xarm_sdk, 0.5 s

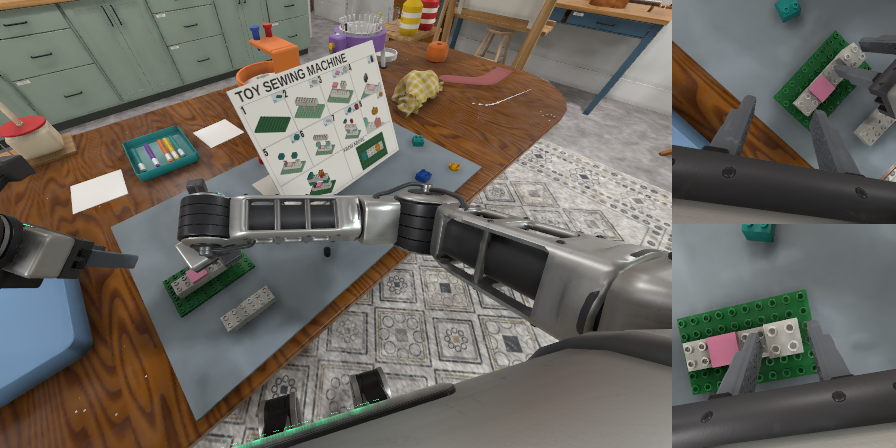R 424 139 56, 41 22 -89, 48 -88 0, 45. L 386 276 152, 37 -21 -91, -50 -87 0, 54. Base. Head -14 52. Camera 113 -18 484, 60 -15 -79, -24 -97 0
right.set_servo_cartesian([424.0, 138.8, 56.2, 179.7, -27.4, 29.0])
right.set_gripper_position(345)
left.set_servo_cartesian([386.4, 275.8, 152.2, -179.9, -25.1, -30.0])
left.set_gripper_position(417)
base.move(0.0, 0.0, 0.0)
head.move(-13.8, 52.0)

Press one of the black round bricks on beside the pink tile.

right.set_servo_cartesian([423.0, 135.0, 82.9, 179.8, -27.3, 29.0])
left.set_servo_cartesian([388.1, 274.4, 152.2, -179.9, -25.1, -30.0])
left.set_gripper_position(293)
base.move(0.1, 0.1, 0.0)
